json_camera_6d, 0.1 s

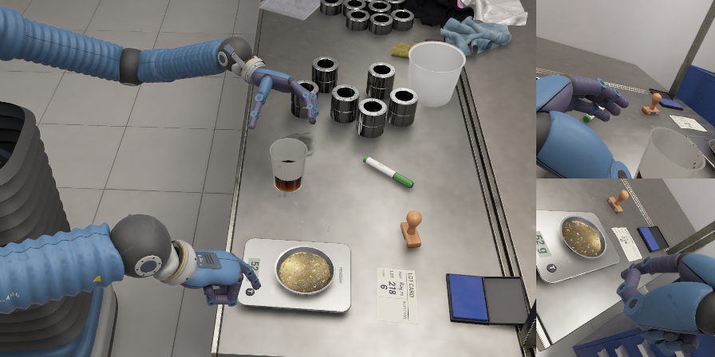R -86 208 1066, 1 72 70, 93 -26 26, 0, tips 35 90 107, 30 118 142, 5 30 68, -9 28 61. L 30 -134 1486, 8 91 -41, -98 14 12, 116, tips 15 27 139, 23 -110 142, 6 -111 142, -11 -111 137. Camera 1052, -1 -72 -69
{"right": {"position": [-0.086, 0.208, 1.066], "rotation": [-0.367, -0.646, 0.670, 0.930, -0.263, 0.255], "gripper": 0.000, "thumb": [0.035, 0.090, 0.107], "index": [0.030, 0.118, 0.142], "middle": [0.005, 0.030, 0.068], "ring": [-0.009, 0.028, 0.061]}, "left": {"position": [0.030, -0.134, 1.486], "rotation": [-0.165, -0.391, -0.906, -0.983, 0.138, 0.119], "gripper": 0.116, "thumb": [0.015, 0.027, 0.139], "index": [0.023, -0.110, 0.142], "middle": [0.006, -0.111, 0.142], "ring": [-0.011, -0.111, 0.137]}}

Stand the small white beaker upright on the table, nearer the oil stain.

{"right": {"position": [-0.086, 0.208, 1.066], "rotation": [-0.367, -0.646, 0.670, 0.930, -0.263, 0.256], "gripper": 0.000, "thumb": [0.035, 0.089, 0.107], "index": [0.030, 0.118, 0.142], "middle": [0.005, 0.030, 0.068], "ring": [-0.009, 0.028, 0.061]}, "left": {"position": [0.030, -0.139, 1.485], "rotation": [-0.165, -0.392, -0.905, -0.983, 0.137, 0.120], "gripper": 0.116, "thumb": [0.015, 0.027, 0.139], "index": [0.023, -0.110, 0.142], "middle": [0.006, -0.110, 0.142], "ring": [-0.011, -0.111, 0.137]}}
